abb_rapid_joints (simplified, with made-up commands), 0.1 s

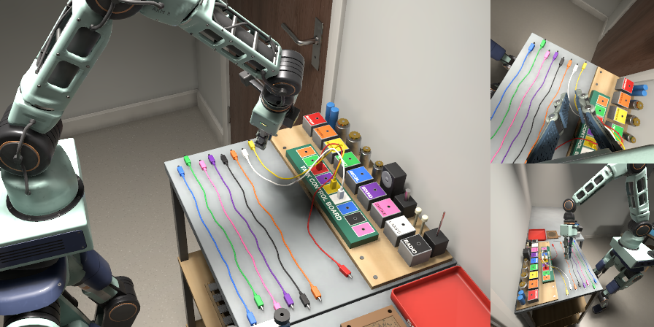R joints 18 29 12 105 26 51 21, 510 59 156, 3 44 -90, 71 63 33, 17. Torso joints 398. Base. Camera 159 -909 1009, 22 71 -67, 95 -30 0
MoveAbsJ [17.6,28.8,12.4,105.4,26.2,51.0,21.1], v10, fine, tool0;
g_MoveTo 16.9;
Set_torso [398.4];
Set_base [0.0,0.0,0.0];

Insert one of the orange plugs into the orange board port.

MoveAbsJ [17.9,30.6,13.0,105.8,30.6,53.3,25.2], v150, fine, tool0;
